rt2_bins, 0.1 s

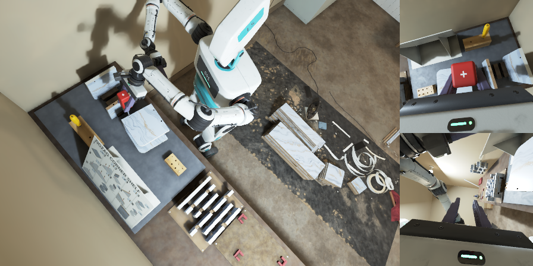R 339 -23 365, 2 100 0, -1 0 -100, 40. L 553 -35 329, 43 7 -90, 17 -99 0, 42. Base. Camera 603 461 1317, -30 -22 -93, -88 44 18

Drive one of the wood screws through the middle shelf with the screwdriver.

0 128 128 128 128 128 128 176 128 128 127 128 128 128 192 128 128 128
